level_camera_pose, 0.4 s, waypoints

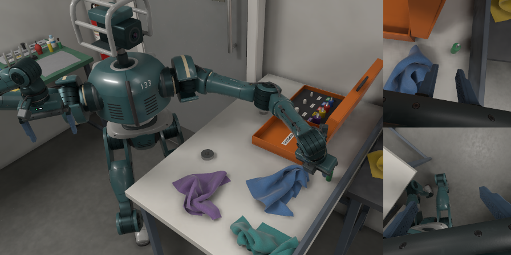R -470 588 760, 0 100 0, -98 0 -22, 110. L 337 790 733, 33 88 33, 69 1 -72, 31. Base. Camera 879, -6 62 78, 100 9 0
R383647440500600500402500478110 L584697433533588533569501428031 B500500500

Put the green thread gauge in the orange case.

L594706437534587535571501429032
